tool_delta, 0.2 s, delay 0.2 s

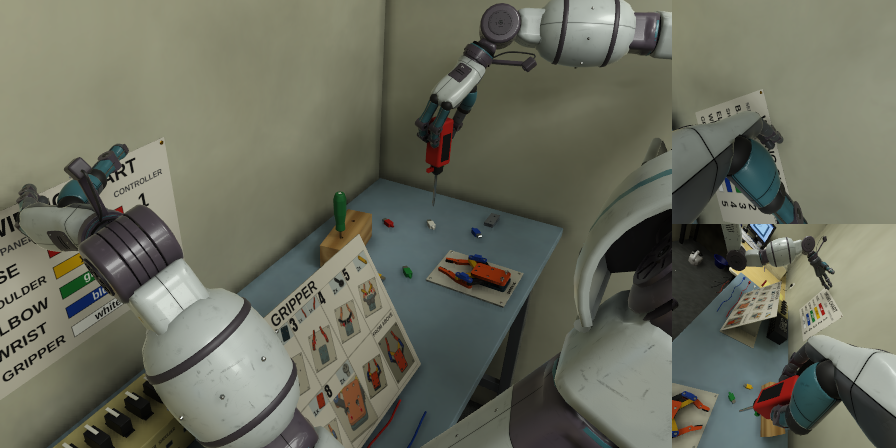R 232 517 1216, -14 97 18, -77 0 -64, 36, tips 22 29 153, 29 85 154, 5 85 155. L -366 372 734, -14 -9 99, 90 -43 8, 119, tips 21 14 152, 30 -130 154, 6 -130 154. Base. Camera 868, 0 52 85, 100 0 0

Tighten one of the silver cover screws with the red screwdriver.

R557473497492501464485t503535489i500478493m501486495 L500500500500500500500t500500500 B500500500
